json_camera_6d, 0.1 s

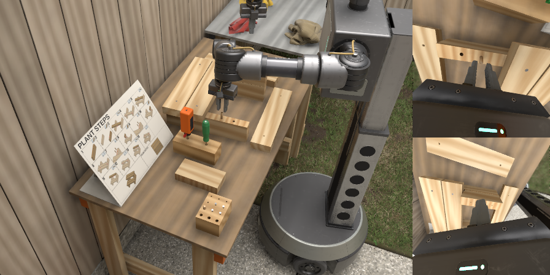R 202 -480 1956, 0 71 70, 100 -4 4, 0. L 67 -124 1833, -1 72 70, -92 -28 28, 19. Base. Camera 1338, 0 -72 -70
{"right": {"position": [0.202, -0.480, 1.956], "rotation": [-0.057, -0.699, 0.713, 0.998, -0.037, 0.044], "gripper": 0.000}, "left": {"position": [0.067, -0.124, 1.833], "rotation": [-0.400, 0.638, -0.659, -0.917, -0.282, 0.283], "gripper": 0.019}, "base": [0.000, 0.000, 0.000]}

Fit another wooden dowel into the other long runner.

{"right": {"position": [0.202, -0.480, 1.956], "rotation": [-0.057, -0.699, 0.713, 0.998, -0.037, 0.044], "gripper": 0.000}, "left": {"position": [0.067, -0.124, 1.833], "rotation": [-0.400, 0.637, -0.659, -0.917, -0.282, 0.284], "gripper": 0.000}, "base": [0.000, 0.000, 0.000]}
